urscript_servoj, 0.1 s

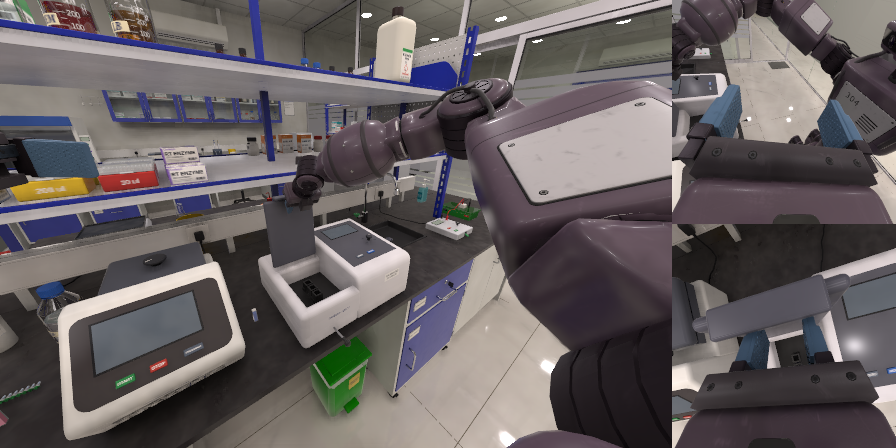R joints 115 68 -118 87 73 -37 -114, 788 -343 1156, 71 -8 -69, -12 -99 -1, 42. L joints 66 39 -16 104 -44 71 -40, 508 51 1349, -42 -90 -7, -91 42 -3, 94. Torso joints 240. Camera 175 -54 1386, 74 -53 -40, -58 -81 0
servoj([2.0136, 1.1863, -2.0589, 1.5197, 1.2704, -0.6464, -1.9923]) # right
rq_move(140) # right
servoj([1.1459, 0.6818, -0.2788, 1.8163, -0.7676, 1.2328, -0.6896]) # left
rq_move(0) # left
set_torso([0.240])

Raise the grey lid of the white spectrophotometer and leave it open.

servoj([2.0135, 1.1920, -2.0593, 1.5351, 1.2539, -0.6487, -1.9740]) # right
